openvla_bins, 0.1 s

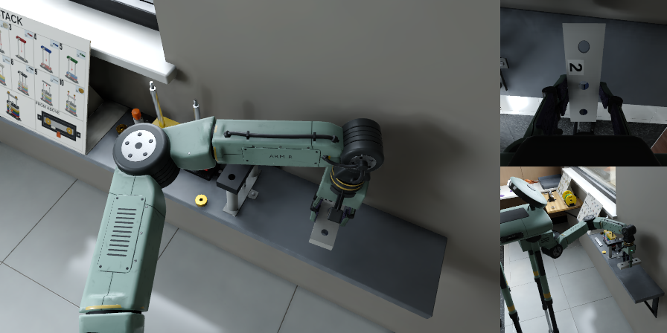R 176 105 809, -3 57 82, 93 32 -18, 50. Base. Camera 806, 2 -56 -83

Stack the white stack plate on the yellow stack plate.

115 114 120 128 123 120 83 128 128 128
